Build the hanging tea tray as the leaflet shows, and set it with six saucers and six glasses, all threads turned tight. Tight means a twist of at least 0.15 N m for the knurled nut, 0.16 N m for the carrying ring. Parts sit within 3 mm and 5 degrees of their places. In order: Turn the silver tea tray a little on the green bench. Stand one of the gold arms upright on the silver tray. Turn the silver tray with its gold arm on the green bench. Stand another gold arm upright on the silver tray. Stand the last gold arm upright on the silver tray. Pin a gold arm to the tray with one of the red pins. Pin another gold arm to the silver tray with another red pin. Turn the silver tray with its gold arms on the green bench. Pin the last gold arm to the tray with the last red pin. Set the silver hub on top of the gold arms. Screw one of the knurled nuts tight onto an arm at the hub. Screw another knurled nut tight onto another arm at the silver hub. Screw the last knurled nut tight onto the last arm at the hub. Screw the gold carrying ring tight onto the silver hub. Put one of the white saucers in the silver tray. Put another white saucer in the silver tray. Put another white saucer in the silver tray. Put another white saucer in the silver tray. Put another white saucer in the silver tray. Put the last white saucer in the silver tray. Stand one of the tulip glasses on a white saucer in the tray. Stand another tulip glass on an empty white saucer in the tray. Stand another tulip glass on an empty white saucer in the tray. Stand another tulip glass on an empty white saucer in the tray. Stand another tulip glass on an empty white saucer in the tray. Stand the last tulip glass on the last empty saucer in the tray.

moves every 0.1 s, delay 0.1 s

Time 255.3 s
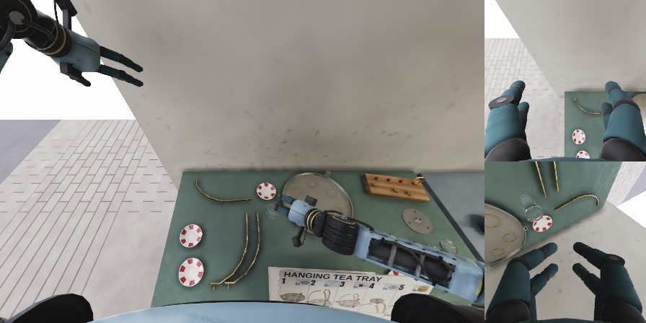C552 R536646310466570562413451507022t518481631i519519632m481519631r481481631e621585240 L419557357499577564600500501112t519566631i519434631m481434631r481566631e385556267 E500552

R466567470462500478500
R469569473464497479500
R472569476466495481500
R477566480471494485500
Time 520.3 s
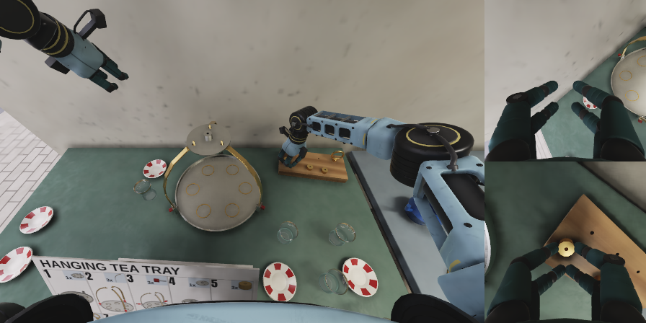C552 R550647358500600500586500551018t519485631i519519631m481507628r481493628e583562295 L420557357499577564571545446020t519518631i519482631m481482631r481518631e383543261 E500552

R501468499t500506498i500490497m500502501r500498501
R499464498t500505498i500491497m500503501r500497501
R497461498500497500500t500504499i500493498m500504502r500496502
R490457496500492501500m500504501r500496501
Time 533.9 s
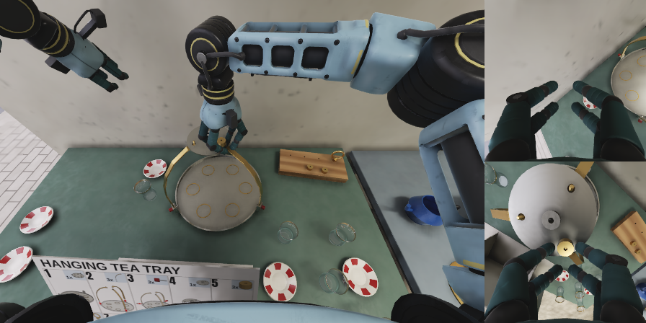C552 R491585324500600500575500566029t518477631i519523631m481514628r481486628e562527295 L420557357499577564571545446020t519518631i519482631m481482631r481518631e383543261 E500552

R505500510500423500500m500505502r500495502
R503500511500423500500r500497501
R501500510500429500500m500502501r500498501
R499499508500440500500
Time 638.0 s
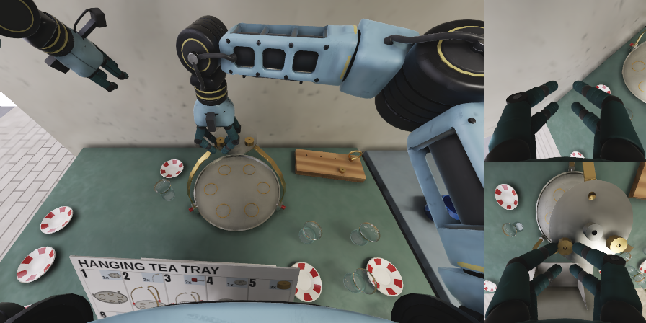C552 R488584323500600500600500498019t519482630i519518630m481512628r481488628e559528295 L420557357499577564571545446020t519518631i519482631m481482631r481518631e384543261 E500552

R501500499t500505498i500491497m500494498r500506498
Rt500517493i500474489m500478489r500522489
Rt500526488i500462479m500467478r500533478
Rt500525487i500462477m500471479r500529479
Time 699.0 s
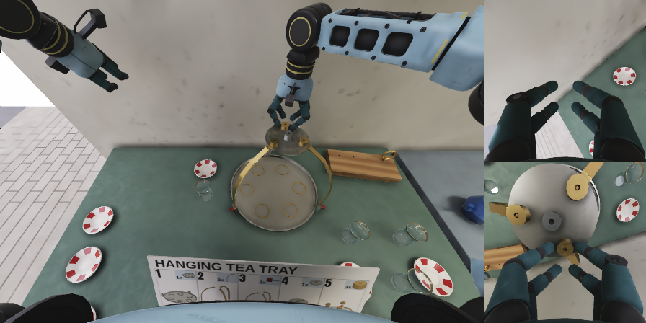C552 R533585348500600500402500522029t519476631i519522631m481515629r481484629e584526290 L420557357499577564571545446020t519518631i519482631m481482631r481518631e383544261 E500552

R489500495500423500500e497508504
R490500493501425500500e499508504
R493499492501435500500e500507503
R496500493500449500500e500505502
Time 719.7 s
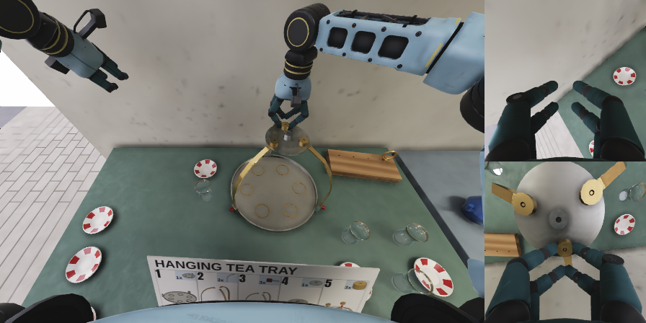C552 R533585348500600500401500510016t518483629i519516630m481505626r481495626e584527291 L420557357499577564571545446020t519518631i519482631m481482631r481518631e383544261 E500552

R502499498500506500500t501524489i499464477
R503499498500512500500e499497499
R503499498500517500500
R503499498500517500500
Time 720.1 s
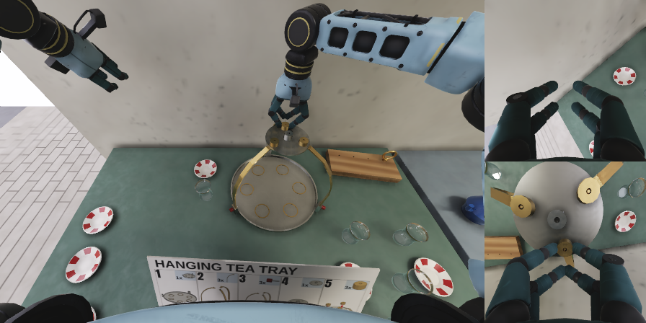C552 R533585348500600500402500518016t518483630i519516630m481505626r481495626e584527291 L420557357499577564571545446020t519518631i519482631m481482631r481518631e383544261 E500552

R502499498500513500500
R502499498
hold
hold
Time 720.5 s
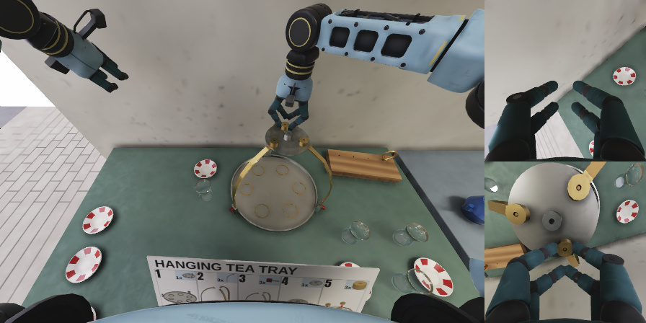C552 R533585348500600500405500530016t518483630i519516630m481505626r481495626e584526290 L420557357499577564571545446020t519518631i519482631m481482631r481518631e383544261 E500552

hold
R501499498500506500500
R502499498500511500500
R503499497500515500500
R503499497500515500500
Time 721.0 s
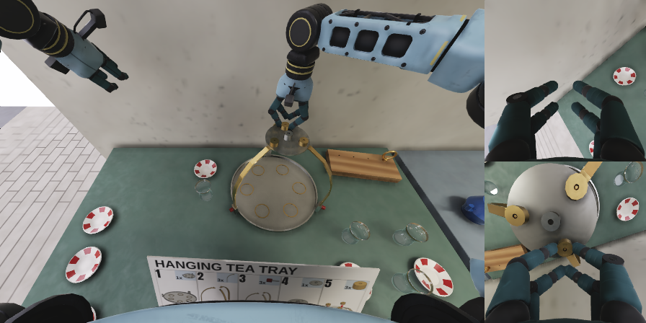C552 R534585348500600500406500535016t518483630i519516630m481505626r481495626e585526290 L420557357499577564571545446020t519518631i519482631m481482631r481518631e383544261 E500552

R502500497500511500500
hold
R501499498
hold
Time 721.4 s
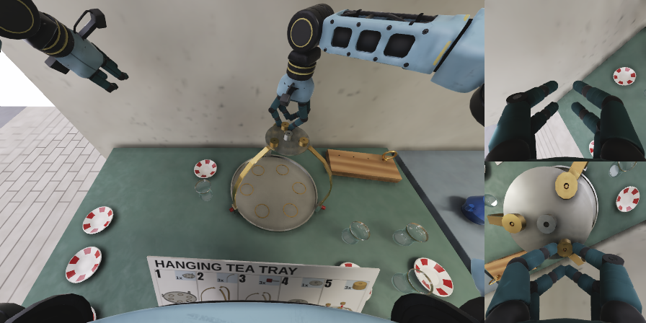C552 R534585348500600500412500547016t518483630i519516630m481505626r481495626e585526290 L420557357499577564571545446020t519518631i519482631m481482631r481518631e383544261 E500552

Ri499464477
Ri499464477
R501499498500504500500i499464477e498497499
R502499497500509500500i499464477
R503499497500514500500i499464477
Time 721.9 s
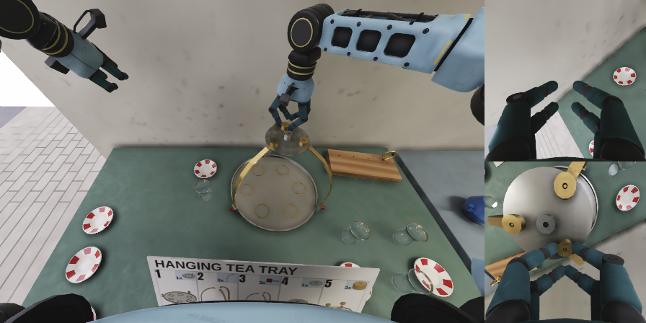C552 R534585348500600500412500548016t519483630i519516630m481505626r481495626e585525290 L420557357499577564571545446020t519518631i519482631m481482631r481518631e383544261 E500552

R503499496500517500500i499464477
R502499497500516500500i499464477
R502499497i499464477
Ri499464477
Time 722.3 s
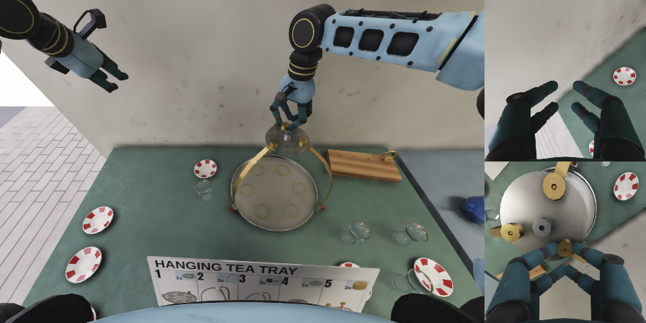C552 R535585347500600500422500563016t518483630i519516630m481505626r481495626e586524289 L420557357499577564571545446020t519518631i519482631m481482631r481518631e383544261 E500552

Ri499464477
Ri499464477
Ri499464477
R501499498500501500500i499464477
R501499497500504500500i499464477
R501499497500507500500i499464477
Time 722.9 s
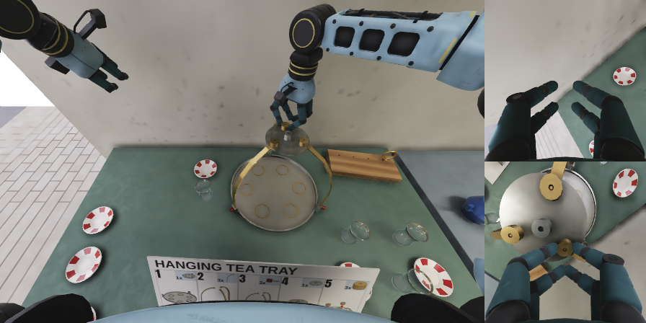C552 R535585347500600500424500565016t518483630i519516630m481505626r481495626e586524289 L420557357499577564571545446020t519518631i519482631m481482631r481518631e383544261 E500552

Ri499464477
R501500497500504500500i499464477
Ri499464477
Ri499463477
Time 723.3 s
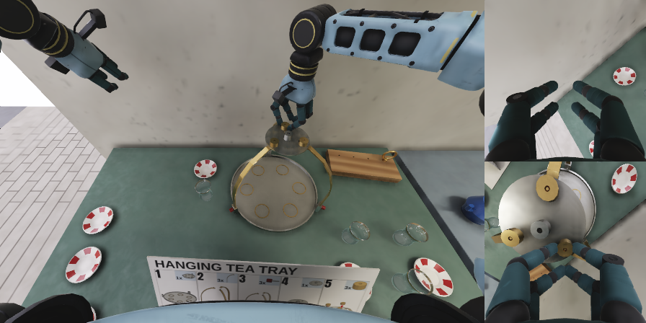C552 R535585347500600500428500569016t518483630i519516630m481505626r481495626e586524289 L420557357499577564571545446020t519518631i519482631m481482631r481518631e383544261 E500552

Ri499463477
Ri499463477
R499499499500490500500t500512495i499480491m500488493r500513493
R496498501500471500500t500499500i500500499m500499500r500499500e494503504
R494497503500453500500t500498500i500502500m500502500r500498500e492506506
R492498503500442500500t500496500i500504500m500504500r500496500e492507506
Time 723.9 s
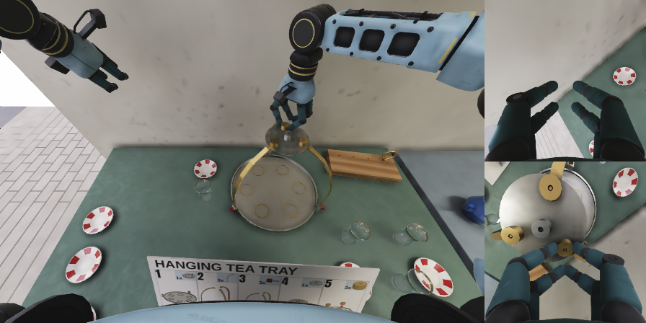C552 R535585347500600500422500562018t518483630i519517630m481505626r481494626e586525289 L420557357499577564571545446020t519518631i519482631m481482631r481518631e383544261 E500552

R491498502500438500500e492509506
R490500500500437500500e493509506
R492500499500447500500m500505501r500496501e495507504
R496500498500466500500m500508502r500493502
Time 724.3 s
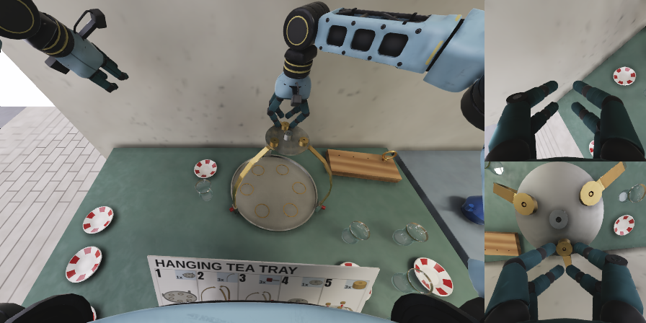C552 R532585348500600500400500509025t518479630i519520630m481508626r481491626e583527291 L420557357499577564571545446020t519518631i519482631m481482631r481518631e383544261 E500552

hold
R500499499
Rt500500501i500501501m500505502r500495502
Rt500499501i500502501m500505502r500495502
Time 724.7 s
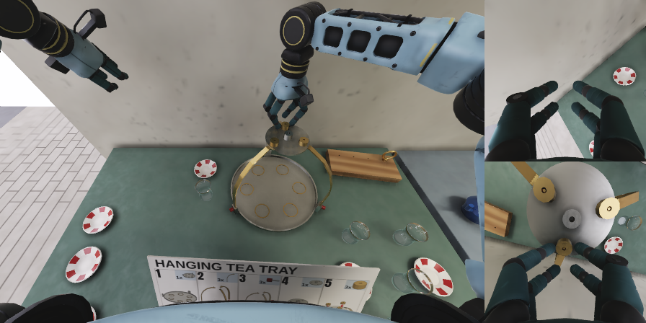C552 R531585348500600500404500471026t518479630i519521630m481516628r481484628e583527292 L420557357499577564571545446020t519518631i519482631m481482631r481518631e383544261 E500552

Rm500505502r500495502
Rm500504502r500496502
Rt500499500m500503501r500497501
hold
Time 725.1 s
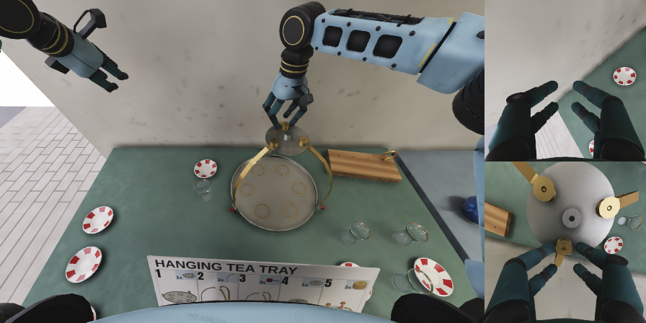C552 R531585348500600500404500471028t518478631i519522631m481522631r481478631e583527292 L420557357499577564571545446020t519518631i519482631m481482631r481518631e383544261 E500552

hold
R500500498500494500500m500501500
R500500498500489500500r500499500
hold
R500499498500494501500
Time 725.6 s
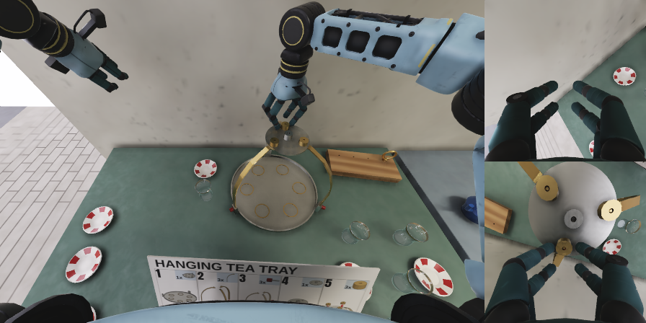C552 R530585348500600500406500465029t518477631i519522631m481523631r481477631e583528292 L420557357499577564571545446020t519518631i519482631m481482631r481518631e383544261 E500552

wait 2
R501500499
hold
Rt500511500i500490500m500490500r500511500
Rt500505499i500490498m500490498r500509498
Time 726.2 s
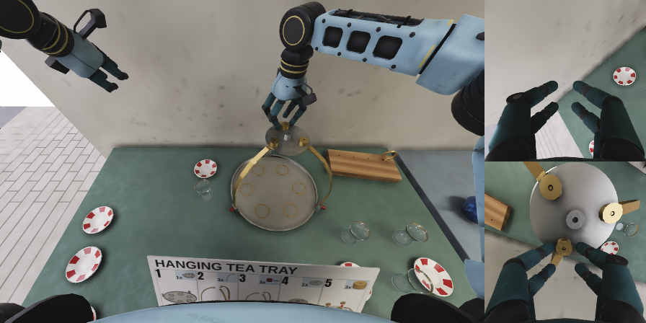C552 R530585348500600500408499462029t518477631i519522631m481523631r481477631e583528292 L420557357499577564571545446020t519518631i519482631m481482631r481518631e383544261 E500552

Rt500503500i500496500m500496500r500503500
Rt500498500m500496500r500504500
Rm500497501
Rr500503501
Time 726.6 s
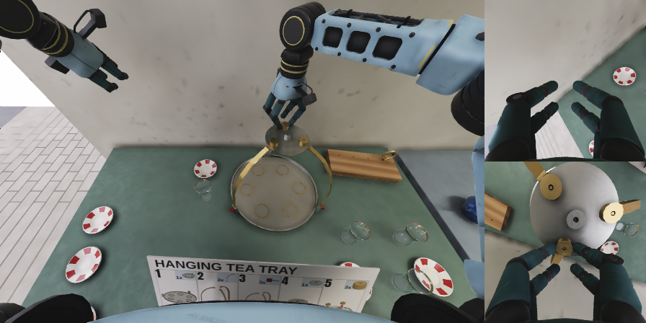C552 R530585348500600500408499462021t518480631i519518631m481516630r481484630e583528292 L420557357499577564571545446020t519518631i519482631m481482631r481518631e383544261 E500552

Rt500506498i500491497m500494498r500506498
Rt500516494i500476490m500480490r500520490
Rt500525488i500465479m500469479r500531479
Rt500526487i500463476m500470479r500529479
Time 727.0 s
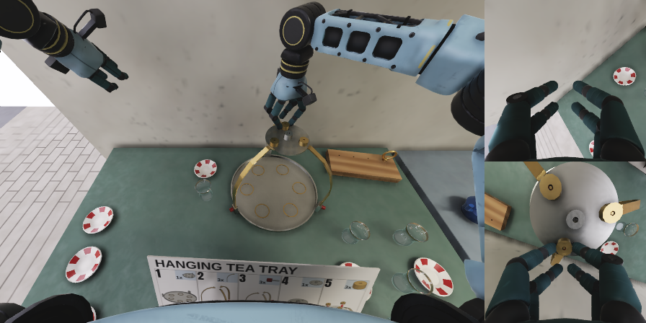C552 R530585348500600500408499462018t518481630i519516631m481508629r481491629e583528292 L420557357499577564571545446020t519518631i519482631m481482631r481518631e383544261 E500552

Rt500526487i500462475r500527481
Rr500526482
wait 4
R501499499500504500500
R502499499500508500500
R502499500500511500500
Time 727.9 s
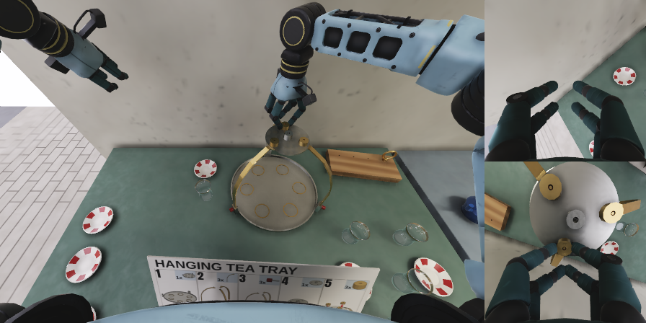C552 R530585348499600500407499462016t518483630i519515631m481505627r481495627e583528292 L420557357499577564571545446020t519518631i519482631m481482631r481518631e383544261 E500552

R502499500500511500500
R502499499500509500500
hold
hold
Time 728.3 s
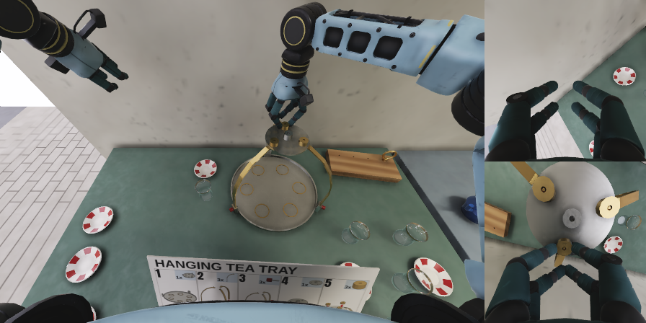C552 R531585348499600500404499473016t518483630i519515631m481505627r481495627e583528292 L420557357499577564571545446020t519518631i519482631m481482631r481518631e383544261 E500552

hold
hold
R501499499500506499500
R502499499500511499500
R502499499500511500500
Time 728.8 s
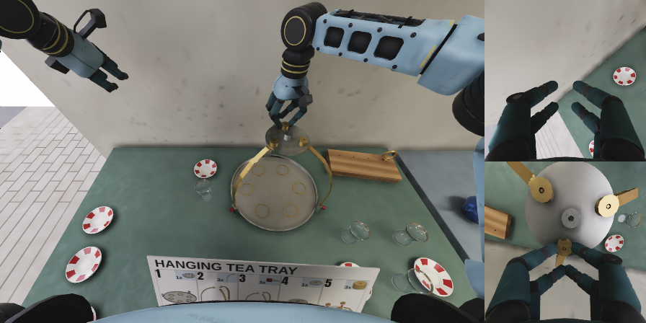C552 R531585348499600500403499476016t518483630i519515631m481505627r481495627e583528292 L420557357499577564571545446020t519518631i519482631m481482631r481518631e383544261 E500552

hold
hold
hold
hold
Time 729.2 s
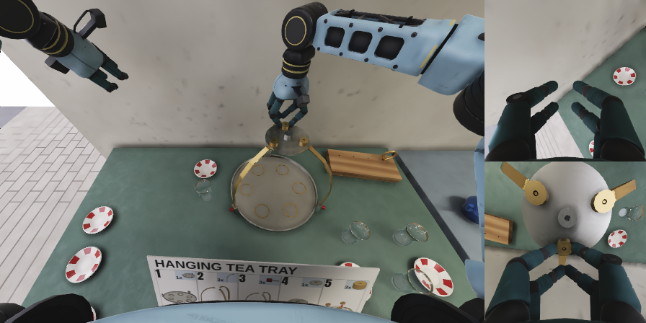C552 R531585348499600500401499485016t518482630i519515631m481505627r481495627e583528292 L420557357499577564571545446020t519518631i519482631m481482631r481518631e383544261 E500552

hold
hold
R500498499
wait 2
R501498499501506500500e497496500
R502498499501512500500
R503498499500517499500
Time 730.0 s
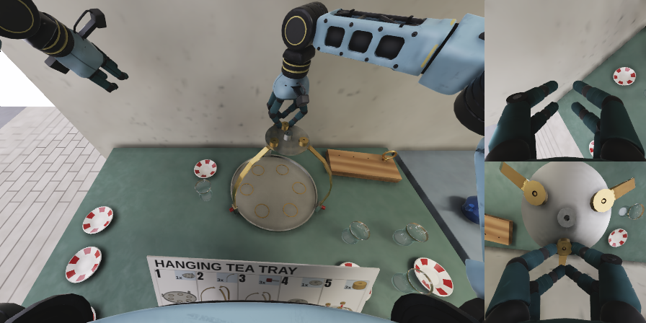C552 R531585348499600500401499486016t518482630i519515631m481505627r481495627e583528292 L420557357499577564571545446020t519518631i519482631m481482631r481518631e383544261 E500552

R503498499500518499500
R502498499500513500500
hold
R501499498500503500500
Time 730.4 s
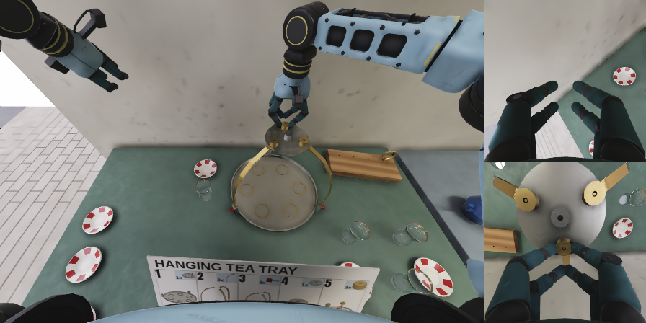C552 R532585349500600500400500504016t518482630i519515631m481505627r481495627e583527291 L420557357499577564571545446020t519518631i519482631m481482631r481518631e383544261 E500552

hold
Rt501525488i499462475
Ri499462475
R501498499500503500500i499462475
R501498498500508500500i499462475
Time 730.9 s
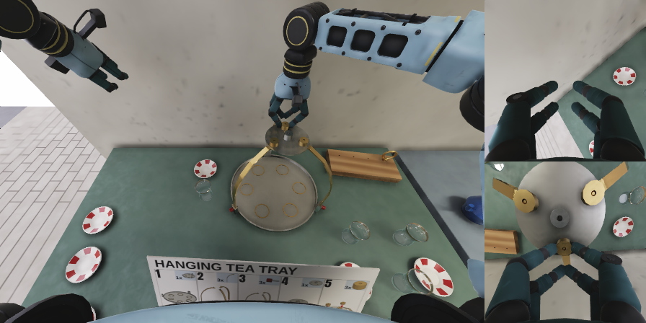C552 R532585348500600500400500506016t518482630i519515631m481505627r481495627e584527291 L420557357499577564571545446020t519518631i519482631m481482631r481518631e383544261 E500552

R502498498500513500500i499462475
R502498498500516500500i499462475
R502498498500514500500i499462475
Ri498462474
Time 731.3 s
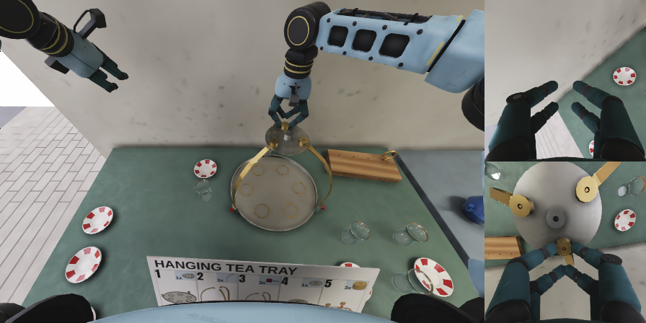C552 R533585348500600500402500519016t518482630i519515631m481505627r481495627e584526291 L420557357499577564571545446020t519518631i519482631m481482631r481518631e383544261 E500552

Ri498462474
Ri498462474
Ri498462474
Ri498462474
R500499498500502500500i498462474
R501499498500506500500i498462474
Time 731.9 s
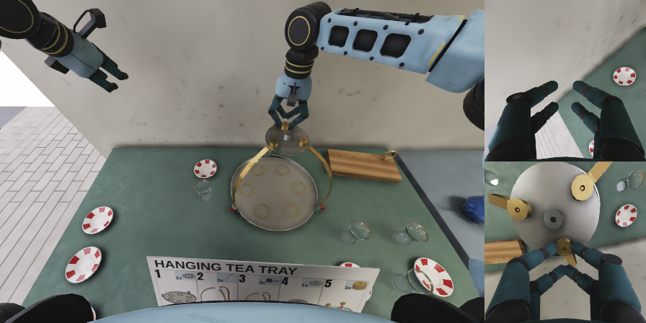C552 R533585348500600500403500523016t518482630i519515630m481505627r481495627e584526290 L420557357499577564571545446020t519518631i519482631m481482631r481518631e383544261 E500552

R502498498500511500500i498462474e497497500
Ri498462474
Ri498462474
R501499498500503500500i498462474
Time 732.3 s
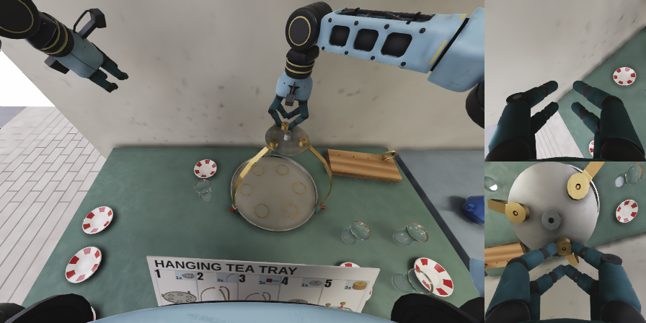C552 R533585348500600501405500531016t518482630i519515630m481505627r481495627e584526290 L420557357499577564571545446020t519518631i519482631m481482631r481518631e383544261 E500552

Ri498462474
Ri498462474
R500498498i498462474
R500498498499503500500i498462474
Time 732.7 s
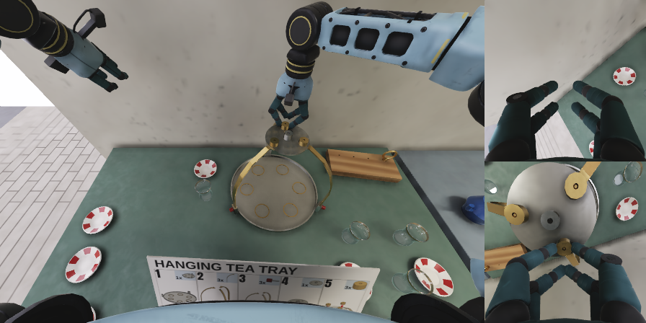C552 R533585348500600501406500533016t518482630i519515630m481505627r481495627e584525290 L420557357499577564571545446020t519518631i519482631m481482631r481518631e383544261 E500552

R501498498499507500500i498462474
R502499498500510500500i498462474
R502498497500512500500i498462474
R502498497500511500500i498462474
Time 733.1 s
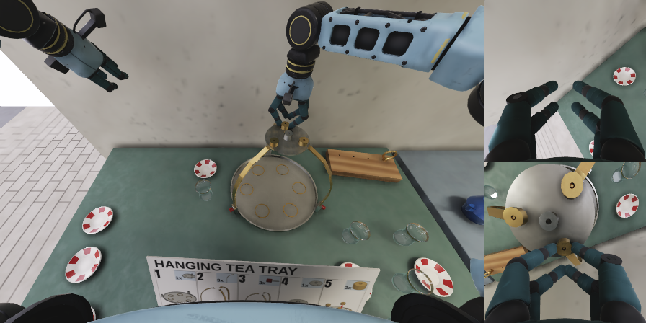C552 R534585348500600500408500538016t518482630i519515630m481505627r481495627e584525290 L420557357499577564571545446020t519518631i519482631m481482631r481518631e383544261 E500552

Ri498462474
R501498498500504500500i498462474
Rt501525489i498462474
Ri498462474
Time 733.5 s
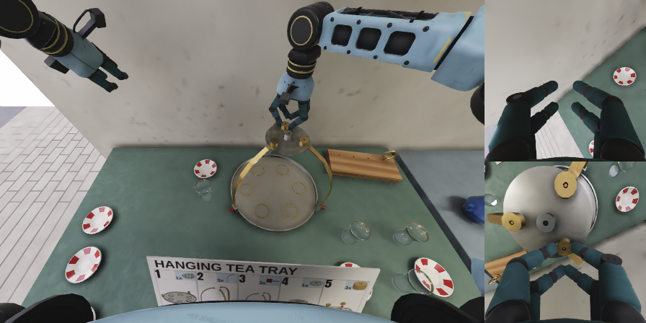C552 R534585348500600500411500547016t518482630i519515631m481505627r481495627e585525290 L420557357499577564571545446020t519518631i519482631m481482631r481518631e383544261 E500552

Ri498462474
R500499498500501500500t501525488i498462474
R501499497500506500500i498462474
R502499497500512500500i498462474
R502498496500517500500i498462474
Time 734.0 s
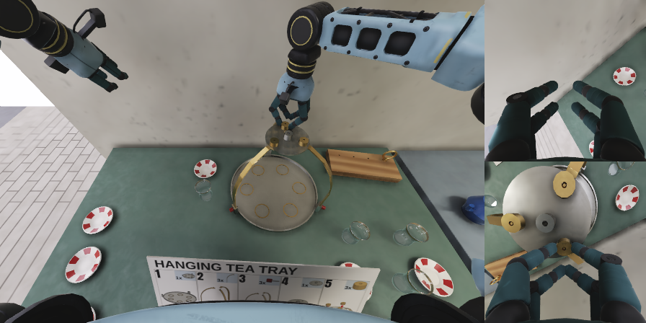C552 R534585348500600500413500549016t518482630i519515630m481505627r481495627e585525290 L420557357499577564571545446020t519518631i519482631m481482631r481518631e383544261 E500552

R502498496500518500500i498462474e499496499
R502498497500513500500i498462474e498496499
Ri498462474
Ri498462474
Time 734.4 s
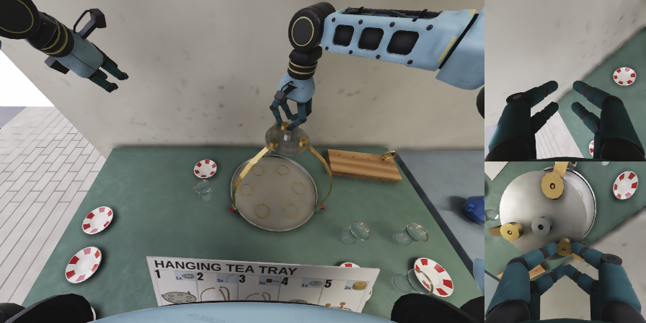C552 R535585347500600501422500563016t518482630i519515631m481505627r481495627e585524289 L420557357499577564571545446020t519518631i519482631m481482631r481518631e383544261 E500552

Ri498462474
Ri498462474
Ri498462474
R500499497500504500500i498462474
R501499497500510500500i498462474
R501499496500512501500i498462474
